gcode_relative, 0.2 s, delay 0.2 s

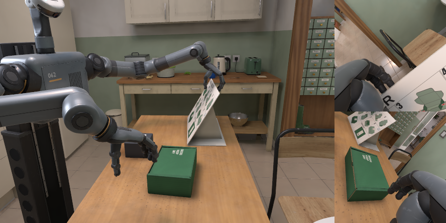R 521 -206 188, 7 12 -99, 51 85 13, 84, tips 17 -4 124, 28 97 125, 6 98 124, -17 97 121. L 600 557 251, -14 -4 -99, -96 -25 14, 56, tips 17 -10 123, 27 -83 124, 6 -83 124, -16 -83 121. Base. Camera 834 -729 522, -35 89 -30, 93 36 -3

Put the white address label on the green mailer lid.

T1 G91 G1 X0.0 Y0.0 Z0.0 A0.0 B0.0 C0.0 S84.6
T2 G91 G1 X-7.0 Y-1.6 Z21.0 A-0.1 B-1.0 C0.0 S56.4
